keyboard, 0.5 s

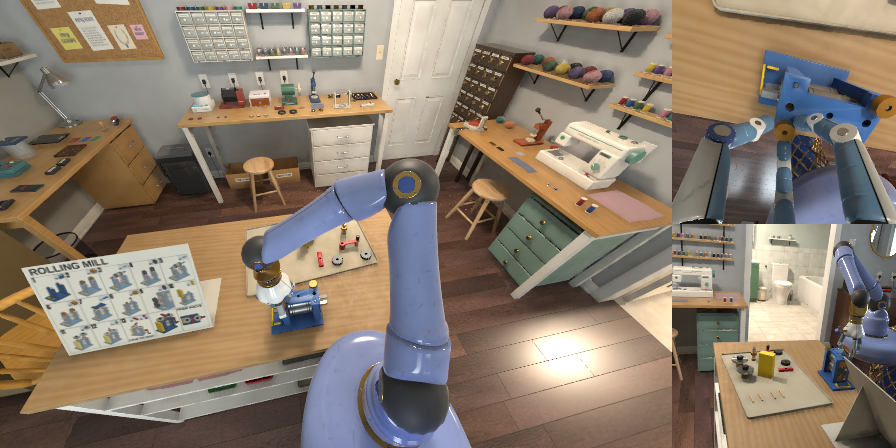R -163 638 291, 0 100 0, 99 0 -12, 28, tips 0 -22 147, 19 11 147, -19 11 147. Base. Camera 785, 0 72 70, 100 0 0

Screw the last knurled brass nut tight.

> x23 thumb 0 9 -3 index -11 -6 -5 middle 12 -6 -5
